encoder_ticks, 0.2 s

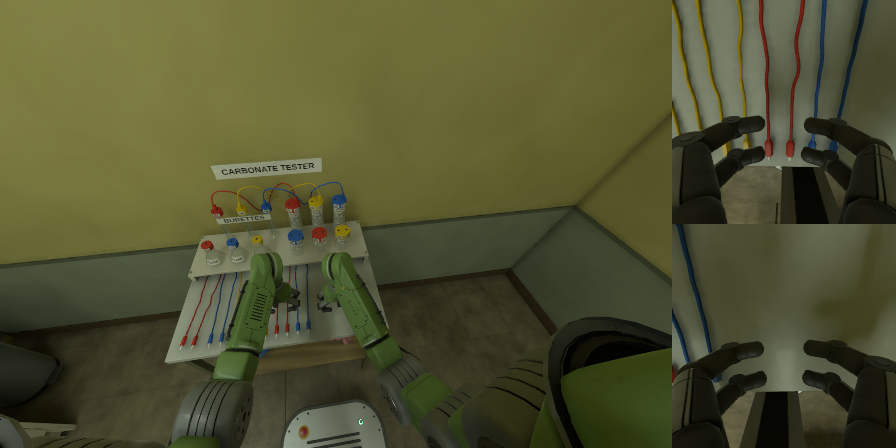R joints -20 1 18 85 133 131 -117, 453 -60 41, 0 1 -100, 0 -100 -1, 39, tips 18 -27 131, 18 27 130, -18 27 130, -18 -27 130. L joints -10 -24 75 41 143 111 -116, 466 134 57, 0 1 -100, 0 -100 -1, 38, tips 18 27 130, 18 -27 131, -18 -28 130, -18 27 131. Torso joints 744. Base. Camera 112 -10 831, 68 -9 -73, -13 -99 0
1819,2056,2255,3017,3559,3534,711,39,18,-27,131,18,27,130,-18,27,130,-18,-27,130,1938,1770,2902,2512,3679,3313,724,38,18,27,130,18,-27,131,-18,-28,130,-18,27,131,744,0,0,2048

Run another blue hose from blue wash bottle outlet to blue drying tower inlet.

1814,2059,2255,3014,3557,3535,716,39,18,-27,131,18,27,130,-18,27,130,-18,-27,130,1944,1768,2902,2513,3683,3311,719,38,18,28,131,18,-27,131,-18,-28,130,-18,27,131,744,0,13,2048
